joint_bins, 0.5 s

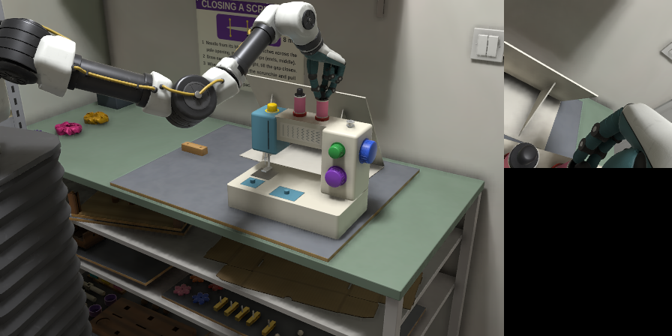R joints 47 48 68 29 -83 9, 524 -632 1128, 0 0 -100, 87 -49 0, 8, tips 15 34 125, 24 56 126, 6 58 125, -10 42 57, -22 41 52. Torso joints 431. Base. Camera -835 -962 1570, 85 33 -42, 35 -94 -2

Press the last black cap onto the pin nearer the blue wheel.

129 128 129 128 127 128 69 128 119 129 128 138 128 128 137 128 128 128 131 128 127 129 128 128 128 128
